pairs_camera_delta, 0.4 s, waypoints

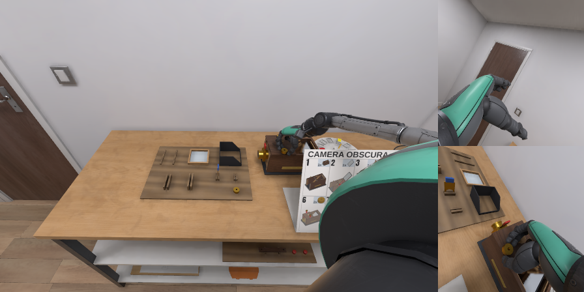R 275 15 772, 1 76 65, -54 -54 64, 30, tips 15 24 125, 24 69 126, 6 69 125, -10 40 66, -21 40 59. L -586 -23 1, 27 -52 81, 84 53 6, 96, tips 15 12 123, 21 -106 124, 4 -106 125, -13 -107 122, -28 -104 102. Base. Head -30 41. Camera 667, 0 -75 -66

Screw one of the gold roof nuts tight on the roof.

R: position x=+0 y=+1 z=+1 rotation rx=-0.1 ry=-28.5 rz=-24.4 grip=+1 thumb thumb_x=+0 thumb_y=+0 thumb_z=+0 index index_x=+0 index_y=+0 index_z=+0 middle middle_x=+0 middle_y=+0 middle_z=+0 ring ring_x=+0 ring_y=+0 ring_z=+0 little little_x=+0 little_y=+0 little_z=+0 | L: position x=+0 y=+0 z=+0 | base forward=+0 left=+0 turn_left=+0.0 | head pan=+0.1 tilt=-0.1
